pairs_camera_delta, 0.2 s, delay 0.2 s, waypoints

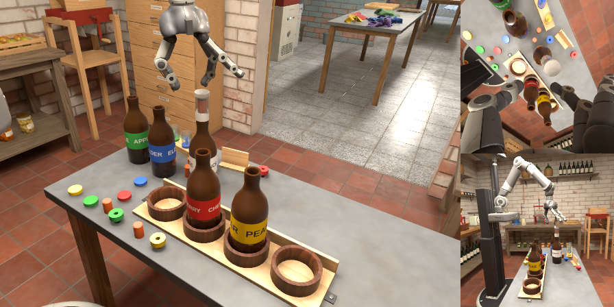R -101 -185 808, 3 85 53, 95 -19 24, 52, tips 0 -39 176, 30 122 159, 0 37 178, -30 122 159. Camera 612, 3 -85 -52

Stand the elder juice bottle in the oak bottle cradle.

position x=-59 y=-25 z=+69 rotation rx=+0.1 ry=-0.4 rz=-0.1 grip=-1 thumb thumb_x=+0 thumb_y=+0 thumb_z=+0 index index_x=+0 index_y=+3 index_z=-3 middle middle_x=+0 middle_y=+0 middle_z=+0 ring ring_x=+0 ring_y=+3 ring_z=-3
